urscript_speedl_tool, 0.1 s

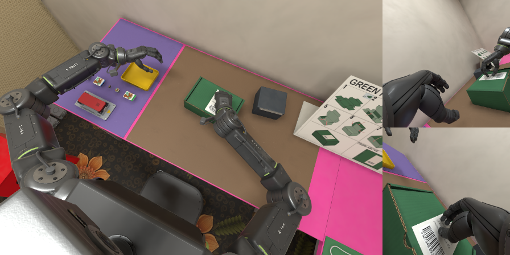R 127 667 340, 2 94 35, 6 -35 94, 11, tips 13 29 103, 20 53 106, 6 53 105, -8 34 56, -18 33 50. L -133 600 467, 67 74 -7, -71 60 -38, 48, tips 13 -9 104, 18 -70 106, 3 -70 106, -11 -70 102, -23 -72 92. Base. Camera 1556, 2 95 32, 100 -2 0

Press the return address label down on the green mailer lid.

speedl(in_tool([0.024, -0.035, -0.014, 0.00, 0.00, 0.00]), a=5) # right
rq_move(189) # right
set_thumb([0.000, 0.000, 0.000]) # right
set_index([0.000, 0.000, 0.000]) # right
set_middle([0.000, 0.000, 0.000]) # right
set_ring([0.000, 0.000, 0.000]) # right
set_little([0.000, 0.000, 0.000]) # right
speedl(in_tool([0.000, 0.000, 0.000, 0.00, 0.00, 0.00]), a=5) # left
rq_move(102) # left
set_thumb([0.000, 0.000, 0.000]) # left
set_index([0.000, 0.000, 0.000]) # left
set_middle([0.000, 0.000, 0.000]) # left
set_ring([0.000, 0.000, 0.000]) # left
set_little([0.000, 0.000, 0.000]) # left
set_base([0.000, 0.000, 0.00])
